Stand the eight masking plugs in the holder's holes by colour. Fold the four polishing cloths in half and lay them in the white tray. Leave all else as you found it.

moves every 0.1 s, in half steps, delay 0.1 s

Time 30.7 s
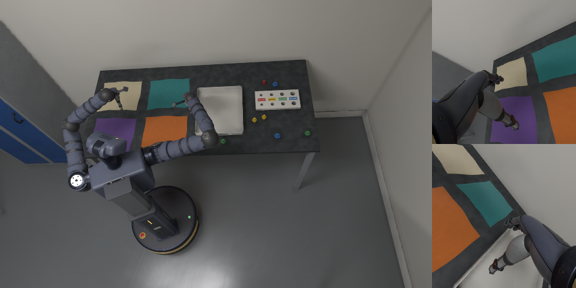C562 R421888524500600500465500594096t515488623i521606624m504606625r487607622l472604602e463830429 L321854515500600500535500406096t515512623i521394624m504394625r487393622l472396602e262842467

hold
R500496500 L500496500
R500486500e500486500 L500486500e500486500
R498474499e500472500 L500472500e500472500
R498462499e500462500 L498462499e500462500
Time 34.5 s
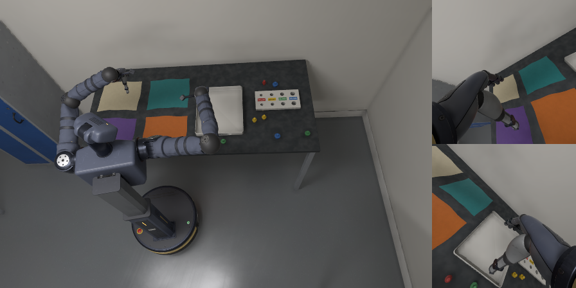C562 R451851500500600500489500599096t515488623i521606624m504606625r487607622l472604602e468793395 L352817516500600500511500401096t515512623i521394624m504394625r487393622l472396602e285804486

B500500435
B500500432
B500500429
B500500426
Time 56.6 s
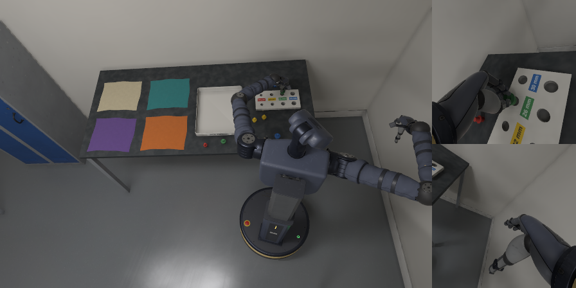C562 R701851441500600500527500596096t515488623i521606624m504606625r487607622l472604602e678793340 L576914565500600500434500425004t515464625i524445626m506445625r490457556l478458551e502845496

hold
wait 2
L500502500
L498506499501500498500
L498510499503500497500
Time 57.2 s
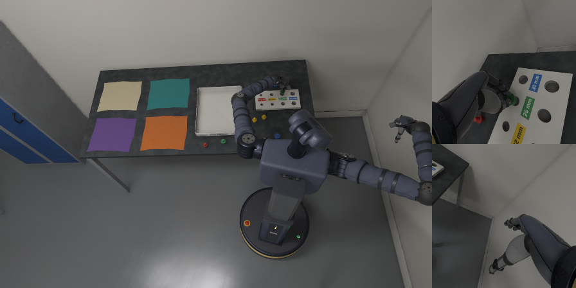C562 R701851441500600500527500596096t515488623i521606624m504606625r487607622l472604602e678793340 L576915565500600500434500425004t515464625i524445626m506445625r490457556l478458551e501845496

L498512499503500497500
L500512497501500496500
L500510497e499498502
L500508500e502496501
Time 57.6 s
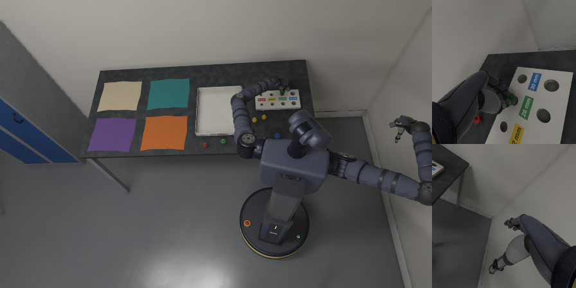C562 R701851441500600500527500596096t515488623i521606624m504606625r487607622l472604602e678793340 L576917565503600501435503424004t515464625i524445626m506445625r490457556l478458551e500846496

L500508500e504502501
L500512500e504508498
L500514500
L500514500
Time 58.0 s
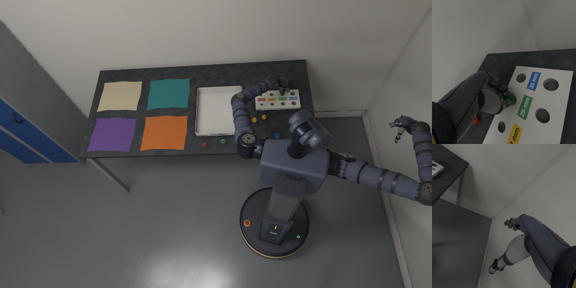C562 R701851441500600500527500596096t515488623i521606624m504606625r487607622l472604602e678793340 L576919565503600501435503424004t515464625i524445626m506445625r490457556l478458551e501848496

L500512500
L498508499
L498506499
hold
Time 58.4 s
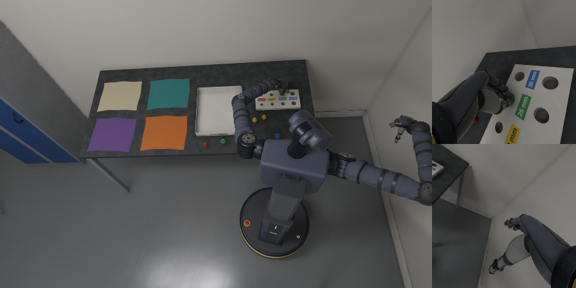C562 R701851441500600500527500596096t515488623i521606624m504606625r487607622l472604602e678793340 L576922565503600501435503424004t515464625i524445626m506445625r490457556l478458551e502849496

hold
Li497510496
hold
Lt501492498i499505498m500503499
Lt501500500i501500500m500501500
Lt500501500i500499500m500498500
Lt500503500i500497500m500497500
Lt500503500i500496500m500496500
Lt500507500i500491500m500492500r500501502l500501501
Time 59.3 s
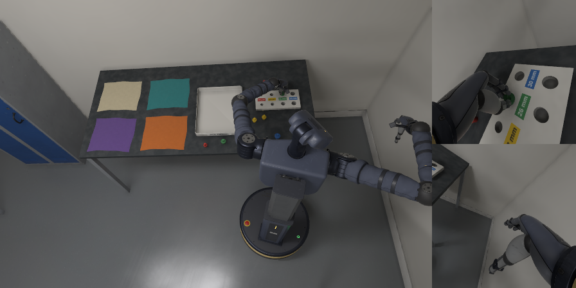C562 R701851441500600500527500596096t515488623i521606624m504606625r487607622l472604602e678793340 L576922565503600501435503424009t515467625i525442626m506442625r490457556l478458551e502849496

Lt500514499i499485499m500485499r500504504l501503503
Li499486499m500486500r500501505l500501504
Lr500501503l501501503
Lt500503500r500500506l501500506
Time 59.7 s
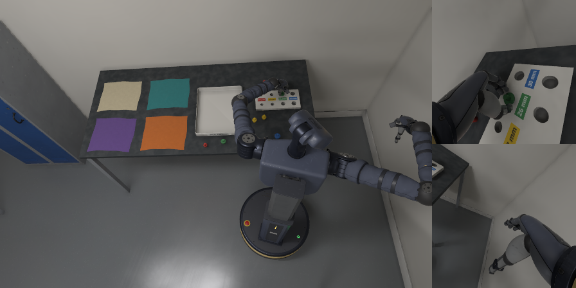C562 R701851441500600500527500596096t515488623i521606624m504606625r487607622l472604602e678793340 L576922565503600501435503424039t515480624i524426625m506426625r490459560l478460554e502849496

Lr500501505
hold
Lr500500502l500500501
hold
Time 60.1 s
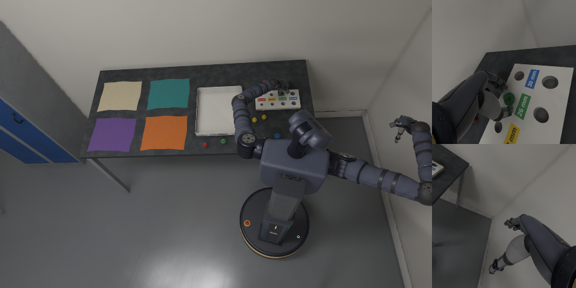C562 R701851441500600500527500596096t515488623i521606624m504606625r487607622l472604602e678793340 L576922565503600501435503424041t515481624i524425625m506426625r490460566l479461559e502849496

hold
L500490500
L500480500
L500470500
L498468496
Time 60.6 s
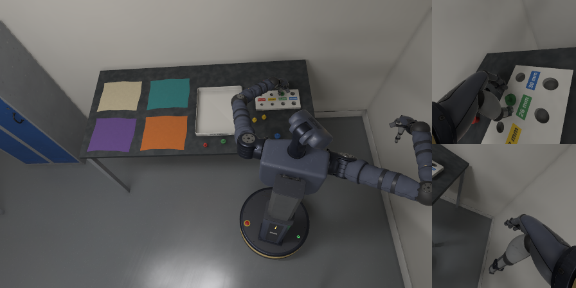C562 R701851441500600500527500596096t515488623i521606624m504606625r487607622l472604602e678793340 L576918565503600501435503424041t515481624i524425625m506426625r490460566l479461559e501847496

L495470478500502500500
L490476455499506502500
L487486443499508502500
L488494436500508500500e452486492
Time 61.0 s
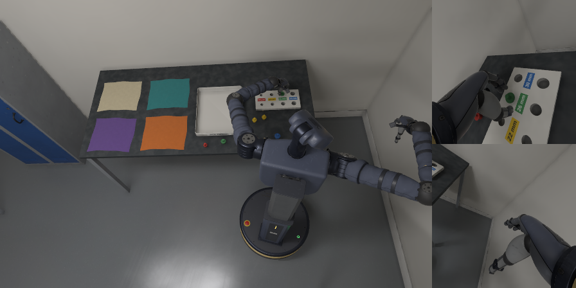C562 R701851441500600500527500596096t515488623i521606624m504606625r487607622l472604602e678793340 L574913557503600501432503427041t515481624i524425625m506426625r490460566l479461559e492843495

L486500429500508500500e454490490
L486502423499508502500e453494487
L485504418499508502500e455500486
L483500416499510502500e456500484
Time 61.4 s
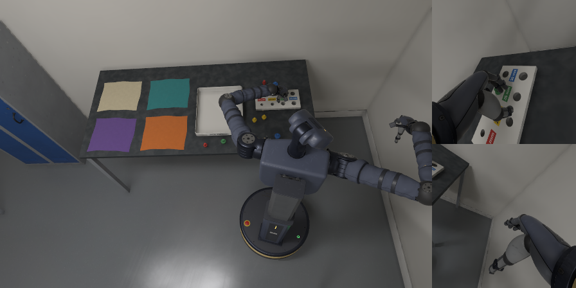C562 R701851441500600500527500596096t515488623i521606624m504606625r487607622l472604602e678793340 L571913538502600502427503432041t515481624i524425625m506426625r490460566l479461559e482842492

L483500414499510502500e457500483
L484500412497508500500
L483500411497508500500
L483500414499510502500
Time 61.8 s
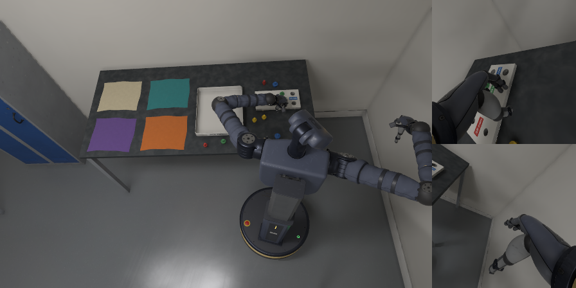C562 R701851441500600500527500596096t515488623i521606624m504606625r487607622l472604602e678793340 L567913521502600501423502436041t515481624i524425625m506426625r490460566l479461559e472843488

L483502414499510502500
L485500418499508502500
L485500420499508502500e476500485
L486500426499510502500
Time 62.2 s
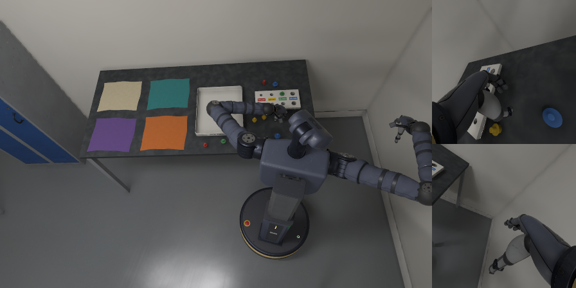C562 R701851441500600500527500596096t515488623i521606624m504606625r487607622l472604602e678793340 L564913503501600501419501441041t515481624i524425625m506426625r490460566l479461559e466844484

L488500433499510502500
L488504439499508502500
L489512444499508502500
L491522451
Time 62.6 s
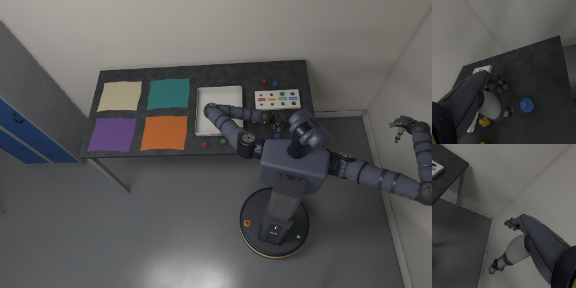C562 R701851441500600500527500596096t515488623i521606624m504606625r487607622l472604602e678792340 L561915488500600500415500447041t515481624i524425625m506426625r490460566l479461559e462846481

L494528466498504499500
L497532482
L498532493500502500500
L500528497
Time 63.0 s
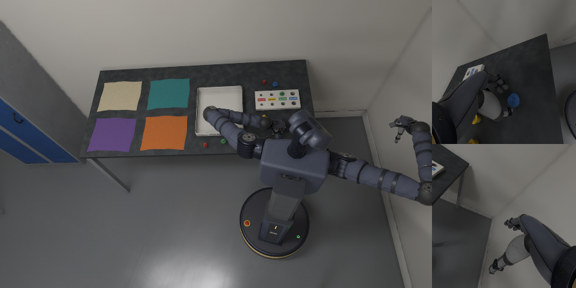C562 R701851441500600500527500596096t515488623i521606624m504606625r487607622l472604602e678792340 L561921484500600500414500448041t515481624i524425625m506426625r490460566l479461559e462851479

L500520500
L500512500e505500504
hold
hold
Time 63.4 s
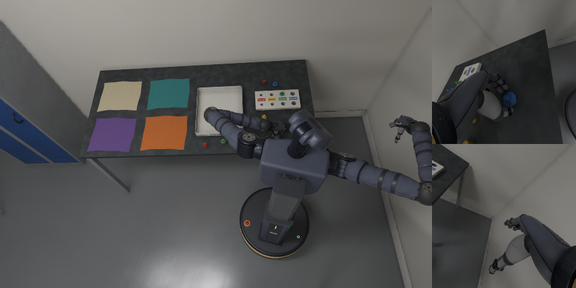C562 R701851441500600500527500596096t515488623i521606624m504606625r487607622l472604602e678793340 L560924484500600500414500448041t515481624i524425625m506426625r490460566l479461559e462851479

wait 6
Lt500495500i500504500m500505500
hold
Lt500495500i500504500m500505500
Lt500496500i500504500m500505500
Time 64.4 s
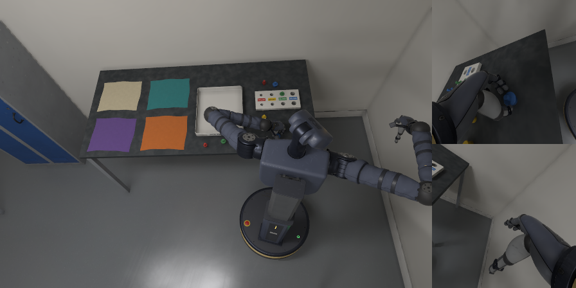C562 R701851441500600500527500596096t515488623i521606624m504606625r487607622l472604602e678793340 L561924484500600500414500448032t515476624i524429625m506430625r490460566l479461559e462851479

Lt500496500i500504500m500505500
Lt500496500i500504500m500505500
Lt500496500i500504500m500505500
Lt500496500i500504500m500505500
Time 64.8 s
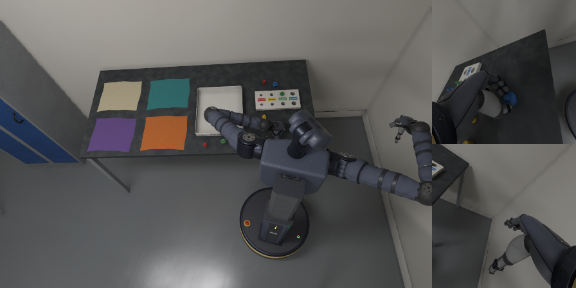C562 R701851441500600500527500596096t515488623i521606624m504606625r487607622l472604602e678793340 L561924484500600500414500448022t515472624i524434625m506436625r490460566l479461559e462851479

Lt500496500i500504500m500505500
Lt500496500i500504500m500505500
Lt500496500i500504500m500505500
Lt500496500i500504500m500505500
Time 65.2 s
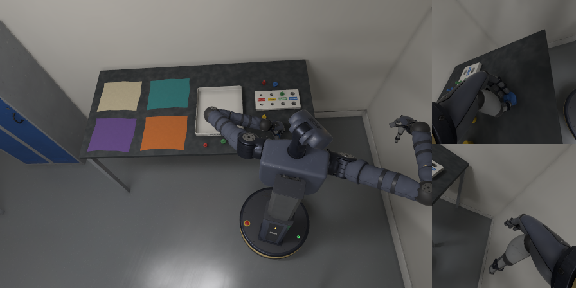C562 R701851441500600500527500596096t515488623i521606624m504606625r487607622l472604602e678793340 L561924484500600500414500448013t515468624i524438625m506442626r490460566l479461559e462851479

Lt500496500i500504500m500505500
Lt500499500i500505500m500501499
Li500505500
Lt500496499i500501500m500503499
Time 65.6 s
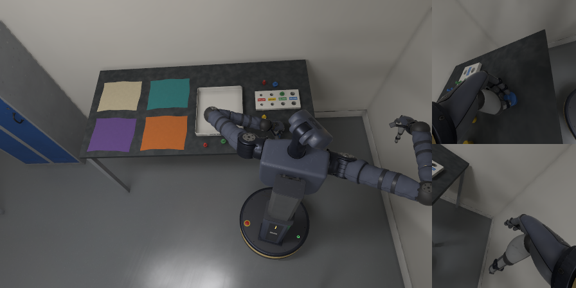C562 R701851441500600500527500596096t515488623i521606624m504606625r487607622l472604602e678793340 L561924484500600500414500448008t515466625i524443626m506445626r490460566l479461559e462851479

Lt501490497i499502498m500506498r500500498l500500499
Lt501487496i499503498m500506498r500500497l501500497
hold
L500498500i499505499r500500497
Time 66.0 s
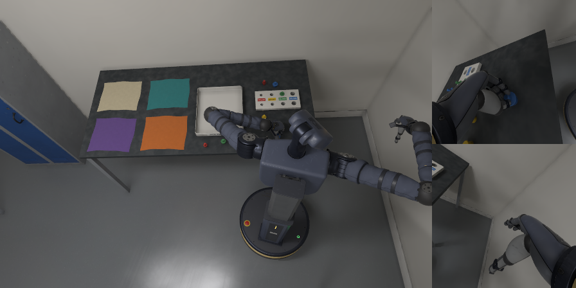C562 R701851441500600500527500596096t515488623i521606624m504606625r487607622l472604602e678793340 L561924484500600500414500448005t516464624i524442625m506446625r490460564l479461557e462851479

L500492500r500500497l500500498
L500482500t500490497l500500498
L500472500r500500497l500500498
L502460501l501499498
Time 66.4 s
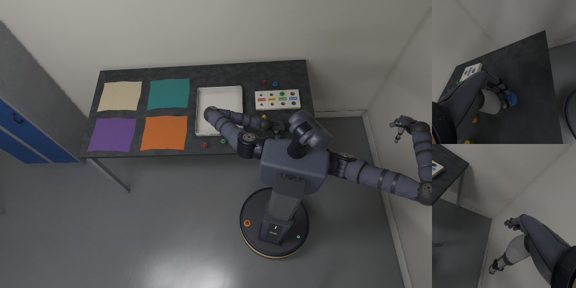C562 R701851441500600500527500596096t515488623i521606624m504606625r487607622l472604602e678793340 L561921484500600500414500448005t515464624i524442626m506446625r490460561l479461555e462850480

L503448505500498500500r500499497l500499498
L505448512
L510458519500498500500r500499498l500499498
L516472528499496502500
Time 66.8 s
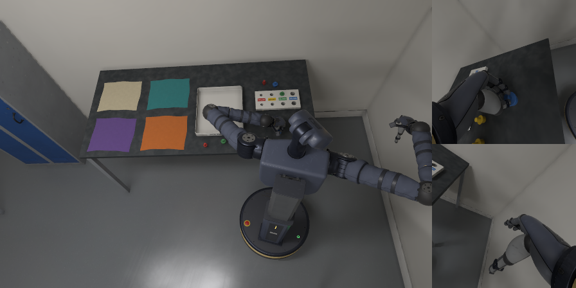C562 R701851441500600500527500596096t515488623i521606624m504606625r487607622l472604602e678793340 L561911486500600500415500447005t515464624i524443626m506446625r490459558l479460553e462845481

L522488542499492502500
L529498555500490500500i499505498r499499499l500499499e533496522
L538500567500490500500e542494527
L543500580500490500500e547496528
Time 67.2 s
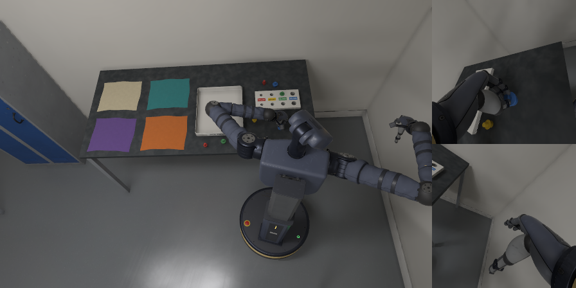C562 R701851441500600500527500596096t515488623i521606624m504606625r487607622l472604602e678793340 L568908498500600500419499442005t515464624i524443625m506446625r490458556l478458551e469843486

L548500586501490498500e552498528
L551498592501490498500t501488496i498506497m500506497r500499499e560496528
L552498594500490500500t501486495i498507497m500507497e564496527
L550500593500492500500e562498522
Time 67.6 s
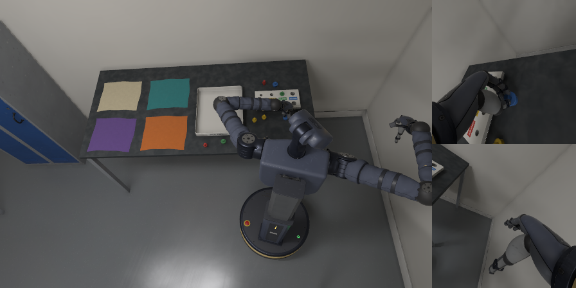C562 R701851441500600500527500596096t515488623i521606624m504606625r487607622l472604602e678793340 L578908515500600499423499437005t515464624i524443625m506446625r490458556l478458551e482842493

L547500591503492500500m499507497e564500519
L543500583503490500500e564500517
L540498572501490498500
L533500558501490498500
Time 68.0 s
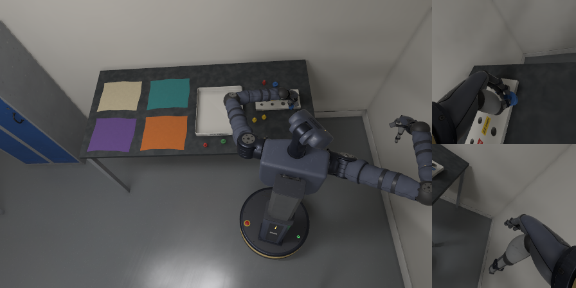C562 R701851441500600500527500596096t515488623i521606624m504606625r487607622l472604602e678793340 L589908536500600499428499431004t516464624i524443625m506447625r490457556l478458551e496842496

L523502545503492500500
L516508531502494501500
L511520522500496500500t501488497i499506498m500505498
L507528514501496498500t500491497m500504498
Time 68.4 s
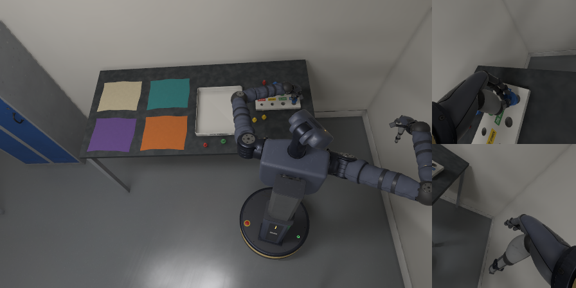C562 R701851441500600500527500596096t515488623i521606624m504606625r487607622l472604602e678793340 L593910544500600499431499427004t516464624i524442625m506447625r490457556l478458551e503844497

L504526508
L502516504
hold
hold
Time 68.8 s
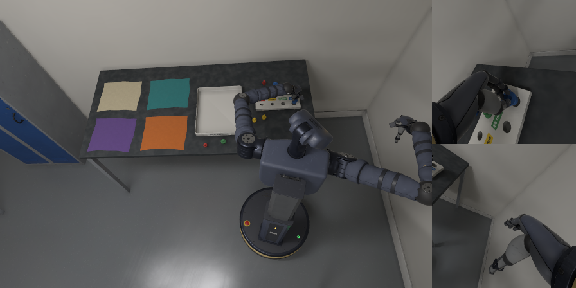C562 R701851441500600500527500596096t515488623i521606624m504606625r487607622l472604602e678793340 L594914545500600500432500427005t515464624i524443625m506447625r490457556l478458551e505846496

L498500499
hold
hold
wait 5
L497502500502500501500
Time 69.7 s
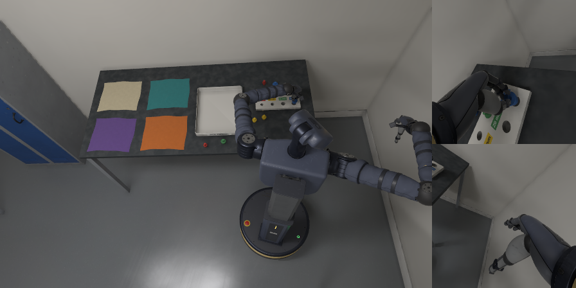C562 R701851441500600500527500596096t515488623i521606624m504606625r487607622l472604602e678793340 L593914545500600500432500427005t515464624i524443625m506447625r490457556l478458551e505846496

L497504500504500501500
L498508499506500499500
L500510497506500499500
L500510497504500501500
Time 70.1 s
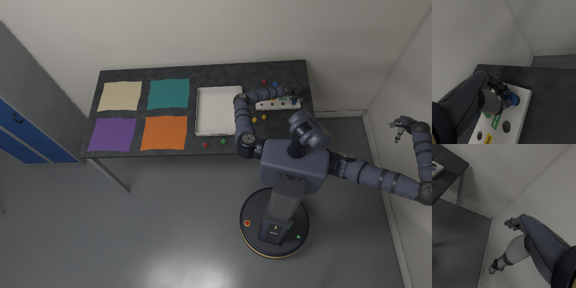C562 R701851441500600500527500596096t515488623i521606624m504606625r487607622l472604602e678793340 L593916545500600504432503427005t515464624i524443625m506447625r490457556l478458551e504848496

L500510500
L500510500
L500510500
L500510500e503500500
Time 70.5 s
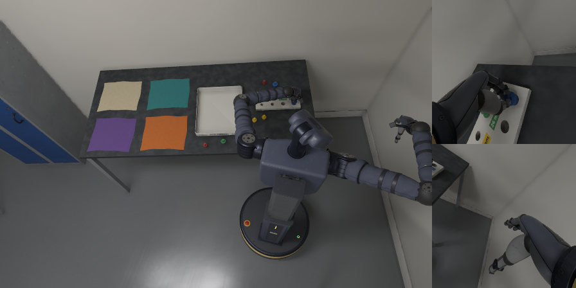C562 R701851441500600500527500596096t515488623i521606624m504606625r487607622l472604602e678793340 L593919545499600505432503427005t515464624i524443625m506447625r490457556l478458551e505849496

L498512499e503500500
L500512500
L500514500
L500510500
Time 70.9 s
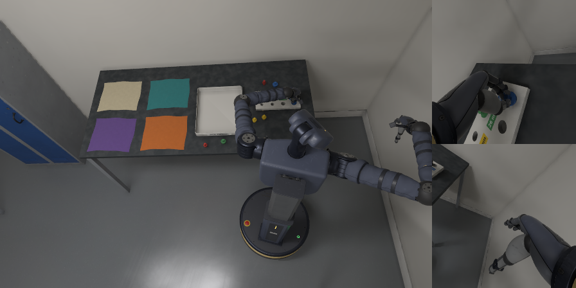C562 R701851441500600500527500596096t515488623i521606624m504606625r487607622l472604602e678792340 L593921545499600504432503427005t515464624i524443625m506447625r490457556l478458551e505849496

L500506500
hold
hold
Lt500492498i499504499m500503499
Lt500497500i500501500m500501500
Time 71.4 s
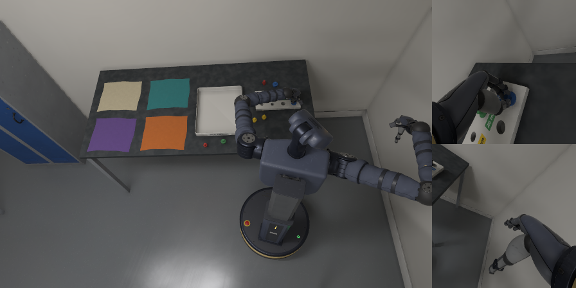C562 R701851441500600500527500596096t515488623i521606624m504606625r487607622l472604602e678792340 L593922545500600505432503427006t515465625i524442625m506446626r490457556l478458551e506850495

Lt500501500i500499500m500499500
Lt500502500i500498500m500498500
Lt500503499i500497499m500497499
L500502500t500504500i500496500m500496500
Lt500512500i500488500m500484500r500501504l500502504
Lt500513500i500487500m500482500r500501503l500501503
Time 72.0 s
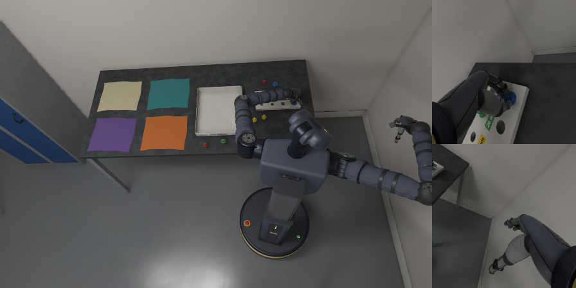C562 R701851441500600500527500596096t515488623i521606624m504606625r487607622l472604602e678792340 L593922545499600505432503427018t515471624i524436625m506439626r490458556l478458551e506850495

Li499490500r500502507l501502506
Lm500494500r500501504l500500503
Ll500500503
Lr500500502l500500502
